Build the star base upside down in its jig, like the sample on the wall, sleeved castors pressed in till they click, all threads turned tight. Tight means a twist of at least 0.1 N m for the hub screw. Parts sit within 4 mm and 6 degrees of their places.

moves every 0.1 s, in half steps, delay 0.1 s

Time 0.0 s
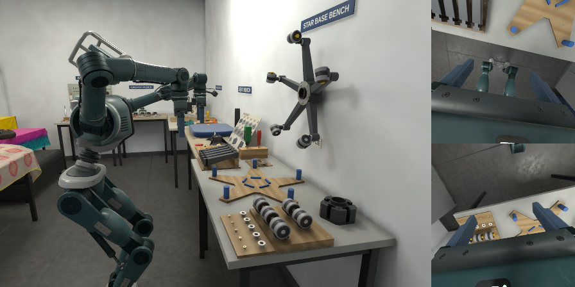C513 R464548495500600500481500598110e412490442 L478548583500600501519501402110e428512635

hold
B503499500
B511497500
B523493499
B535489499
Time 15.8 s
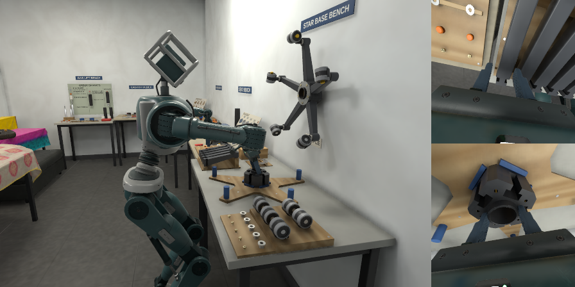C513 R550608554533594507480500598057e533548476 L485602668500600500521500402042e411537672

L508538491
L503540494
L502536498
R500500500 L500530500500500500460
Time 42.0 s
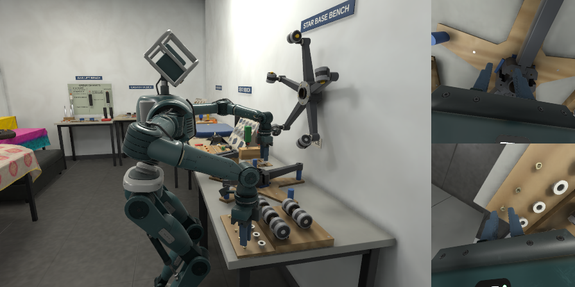C513 R521618422501600501548499588020e452535409 L559597574501600500519500402041e509533628

L408496585e433486602
L408496585500498502500e426492595
L407496587e417494589
L408498585
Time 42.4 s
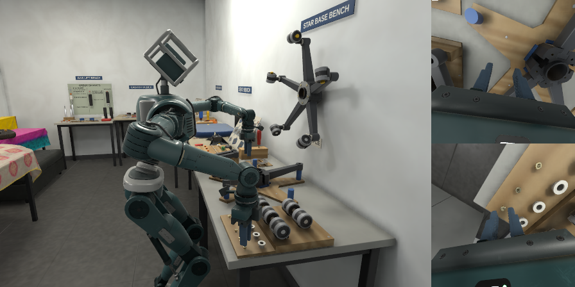C513 R521618422501600501548499588020e452535409 L540595591501600500520500402041e495531651

L407498587
L407496587502500502500
L407496587
L407496587
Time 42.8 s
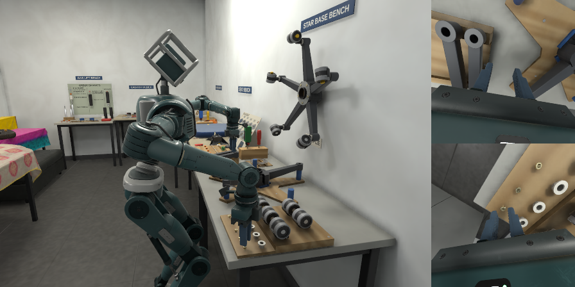C513 R521618422501600501547499588020e452535409 L520595609501600500520499402041e473531667

L407498587
L412510574
L422524553
L442534528502500502500
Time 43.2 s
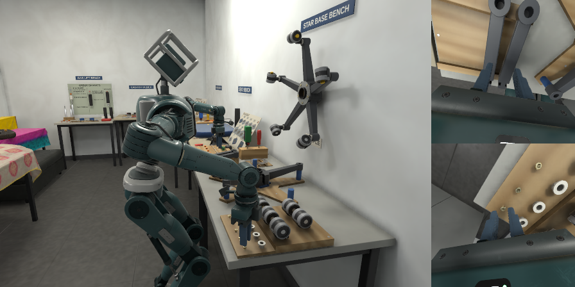C513 R521618422501600501548499588020e452535409 L501595626501600499520499402041e445534676

L464536510
L484524501
hold
hold
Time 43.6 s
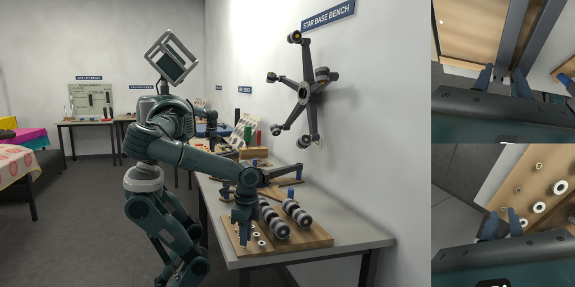C513 R521618422501600501548499588020e452535409 L492601629500600500520500402041e435537677

L500500500
L500502500
L504514501
L508528503
L506538503
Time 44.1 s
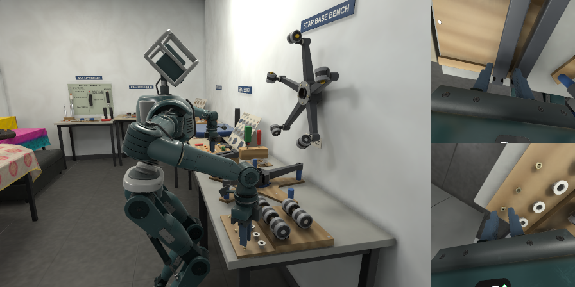C513 R521618422501600501548499588020e452535409 L492603629500600500520500402041e435537677

L504540501500500498500
L502536500
L500532500500500500460
L500520500
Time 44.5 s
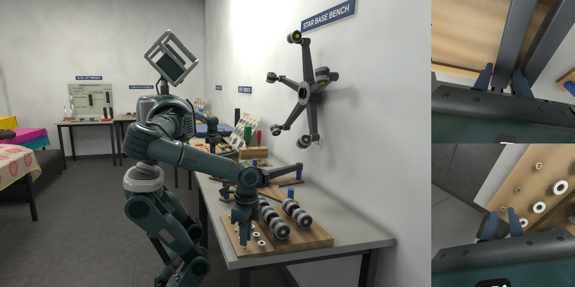C513 R521618422501600501548499588020e452535409 L493611630500600500520500402040e437538677

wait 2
L500502500
L500494500
L500482500
L502458500
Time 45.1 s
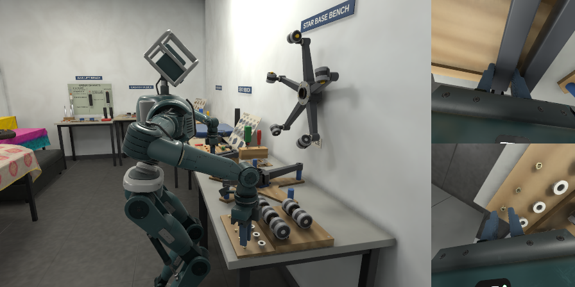C513 R521618422501600501548499588020e452535409 L493612630500600500520500402033e438538677

L506436501
L511416498500498498500
L518406491500494498500
L542428467500478500500e562470495
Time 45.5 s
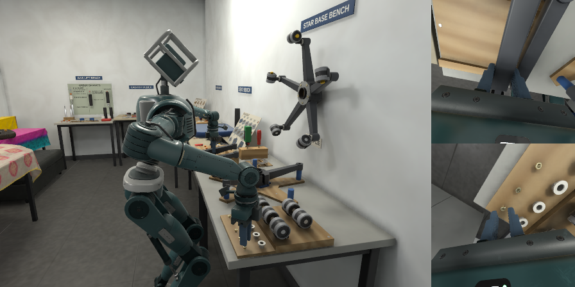C513 R521618422501600501548499588020e452535409 L494600630500600500521500402033e436537677

L571458443500458502500
L590482426500446500500
L595498419498444500500
L596504417498442498500
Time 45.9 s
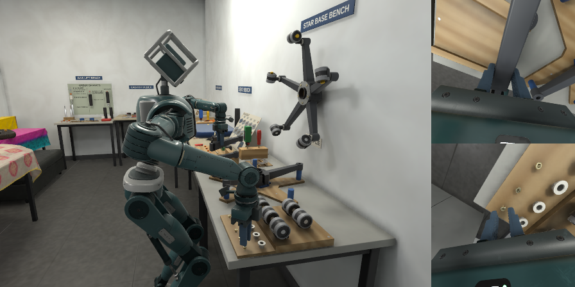C513 R521618422501600501548499588020e452535409 L507589620500600501546501411033e456530674

L596504417498440498500
L594504417498440498500
L595504419498442500500e598492426
L595504419500442500500e592490417
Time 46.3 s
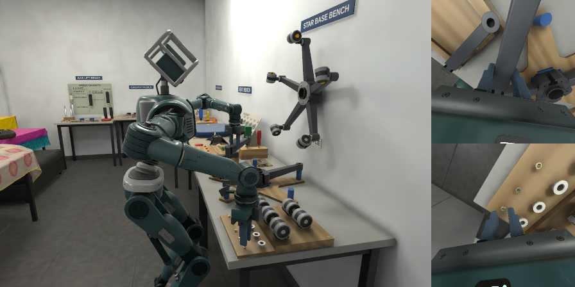C513 R521618422501600500548499588020e452535409 L527590603499600500579501438033e482528662

Re504494501 L595506419500442498500
L588514426500444498500
L576524436498452498500
L547534462498470498500
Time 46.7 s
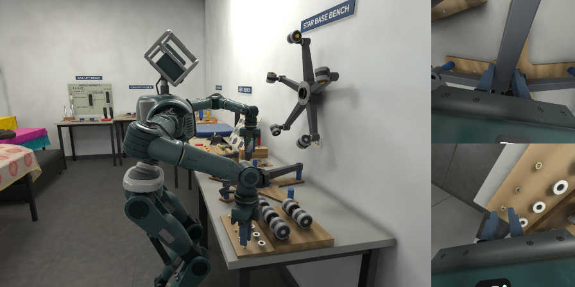C513 R521618422501600501548499588020e452535409 L547591586499600500597501476033e500527643

L521538485500488498500
L504528501
hold
hold
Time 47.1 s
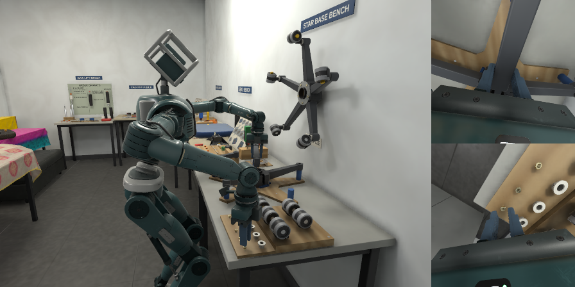C513 R521618422501600501547499588020e452535409 L553598581500600500599500489033e505531636

hold
L499502494
L498506489
L497508491
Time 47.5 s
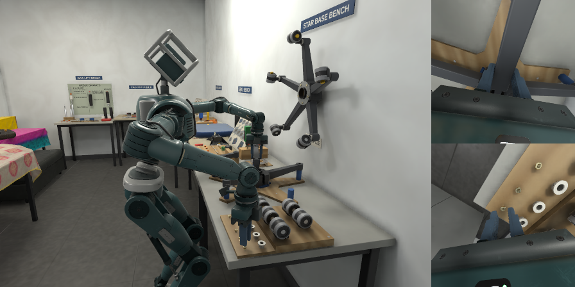C513 R521618422501600501548499588020e452535409 L553598580500600500599500489033e505531636

L498508498
L500510500
L500512500
L500508500
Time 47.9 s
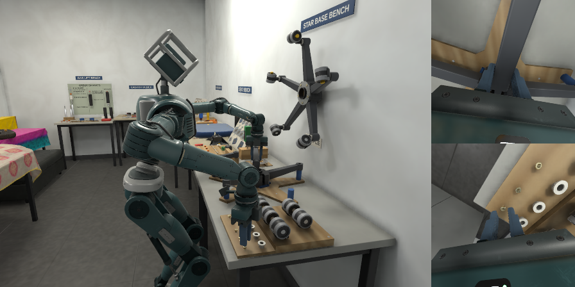C513 R521618422501600501548499588020e452535409 L553601579500600500599500489033e505532636

hold
hold
L500512500
L500526500
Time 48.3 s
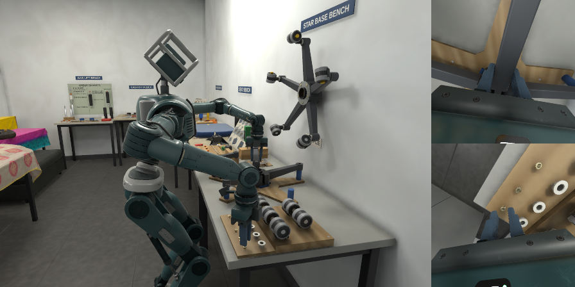C513 R521618422501600501548499588020e452535409 L553602579500600500599500489033e505534635

L500536500
L500538500
L500536500
L498528500
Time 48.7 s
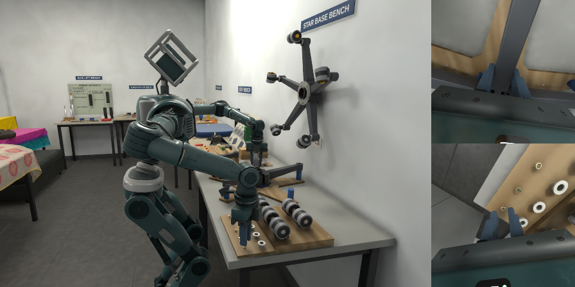C513 R521618422501600501548499588020e452535409 L553609579500600500599500489033e506537635

L498516500
L500506502500500500511
L500502500
hold
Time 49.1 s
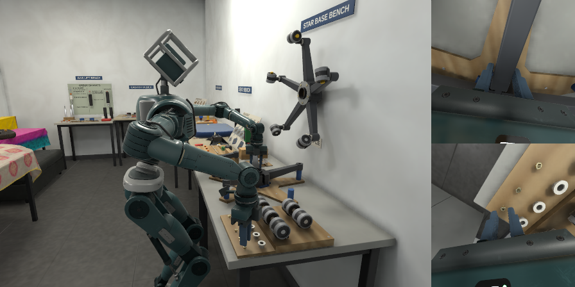C513 R521618422501600501548499588020e452535409 L553612579500600500599500489042e506539634

hold
L500496500
L500480500
L498458502
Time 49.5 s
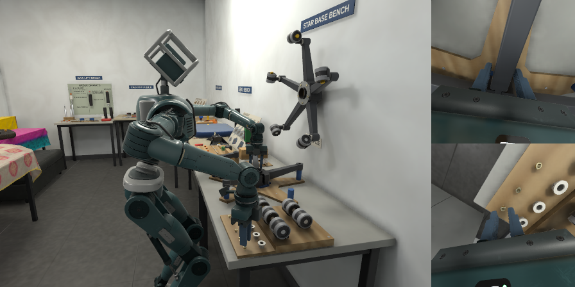C513 R521618422501600501548499588020e452535409 L553612579500600500599500489044e506539634

L488434512500510500497
L470424523500522500500
L439442544500542500500
L414472564500558500500
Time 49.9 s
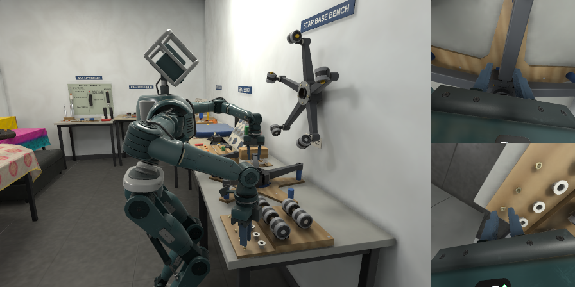C513 R521618422501600501548499588020e452535409 L548598583500600500598500478041e503532639

L399490576500568500500
L397492577502570500500
L397494575502570500500e405492581
L397494577502570502500
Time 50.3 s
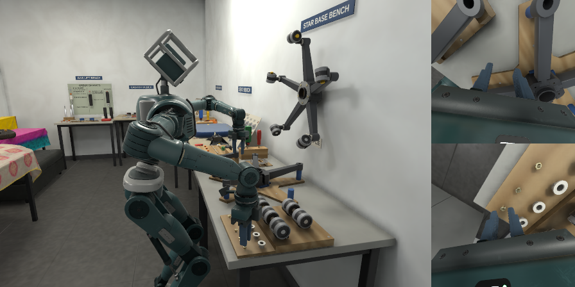C513 R521618422501600501548499588020e452535409 L527595598501600500576499435041e488530657

L395494577502570502500
L398496573502568502500
L406510563502560502500
L417524546502546502500
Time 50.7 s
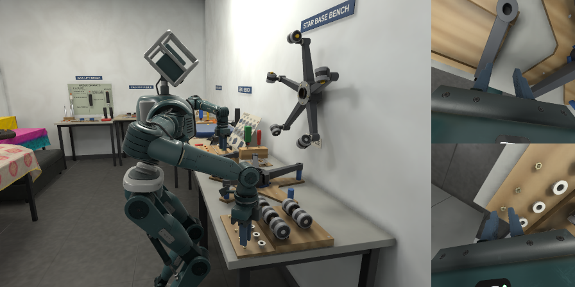C513 R521618422501600501547499588020e452535409 L506594613501600500536499407041e464531672

L439534524502526502500
L464534506
L484522499
L494508499500500500500
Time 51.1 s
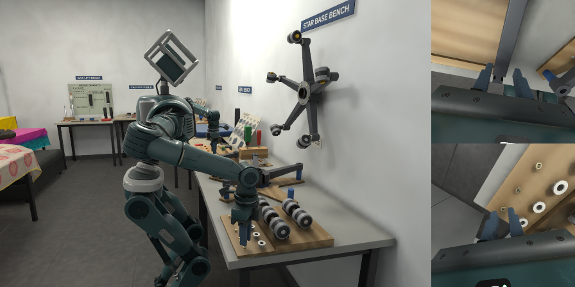C513 R521618422501600501548499588020e452535409 L494601617500600500520500402041e449535676

hold
hold
L506514503
L508530503
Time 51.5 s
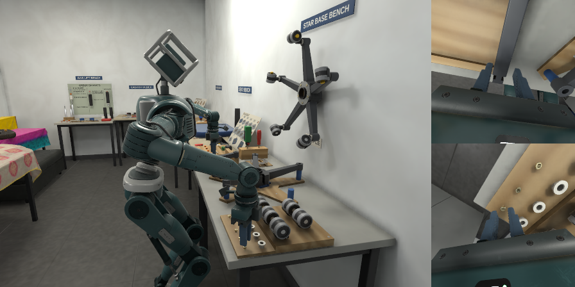C513 R521618422501600501548499588020e452535409 L494601617500600500520500402041e449535676

L506540503
L504540503500500498500
L502536502
L500530500500500500460e511502498
